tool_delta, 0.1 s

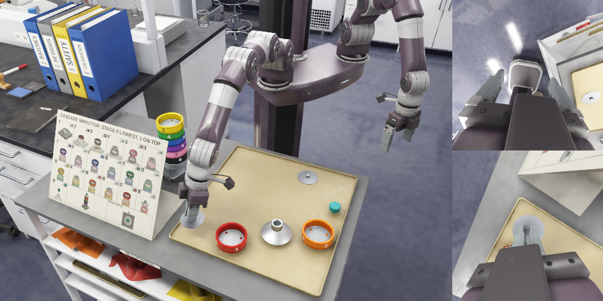R -133 804 721, -23 97 -6, -26 0 97, 12. L 538 770 989, 0 100 0, -87 0 -49, 94. Base. Camera 877, -2 62 78, 100 4 0

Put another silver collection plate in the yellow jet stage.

R499500499500500500494 L500500500500500500500 B500500500
